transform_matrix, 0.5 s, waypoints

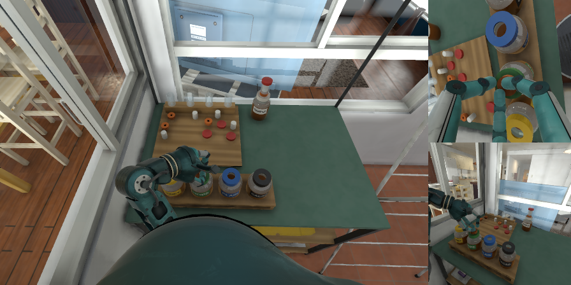R 402 -11 189, 27 -38 -88, -53 71 -47, 11, tips 0 -15 151, 11 6 150, -12 7 150. Base. Head -8 55. Camera 101 -10 761, 57 -8 -82, -14 -99 0
matrix: -0.806 -0.527 0.271 0.402 -0.592 0.708 -0.384 -0.011 0.010 -0.470 -0.882 0.189; gripper: 0.011; thumb: 0.000 -0.015 0.151; index: 0.011 0.006 0.150; middle: -0.012 0.007 0.150
base: 0.000 0.000 0.000
head: -0.140 0.961

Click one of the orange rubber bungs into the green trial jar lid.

matrix: -0.805 -0.527 0.271 0.400 -0.593 0.708 -0.384 -0.010 0.011 -0.470 -0.883 0.177; gripper: 0.016; thumb: 0.000 -0.017 0.152; index: 0.014 0.008 0.152; middle: -0.014 0.008 0.153
head: -0.137 0.961
